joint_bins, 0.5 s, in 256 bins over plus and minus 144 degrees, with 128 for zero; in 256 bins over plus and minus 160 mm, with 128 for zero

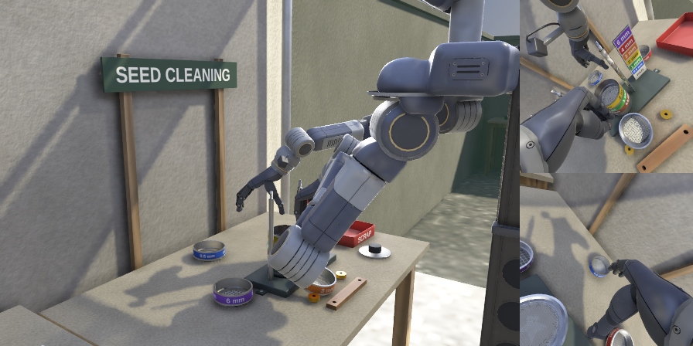R joints 29 77 -95 87 49 -57 49, 567 -52 168, 0 -1 -100, 94 34 0, 96, tips 15 -19 119, 21 112 120, 4 112 122, -13 113 118, -28 111 98. L joints 28 37 -89 127 7 -102 58, 348 15 183, 1 0 -100, -97 24 -1, 0, tips 14 -41 123, 22 -53 126, 4 -52 125, -13 -53 122, -28 -55 110. Torso joints 611. Base. Camera -150 999 561, 55 -81 -21, -83 -56 0

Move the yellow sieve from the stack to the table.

128 128 128 128 128 128 128 255 128 128 128 128 128 128 128 128 128 128 128 128 128 128 128 119 124 129 125 114 119 143 255 129 169 123 126 86 122 128 86 123 129 87 123 131 92 119 128 128 128 128
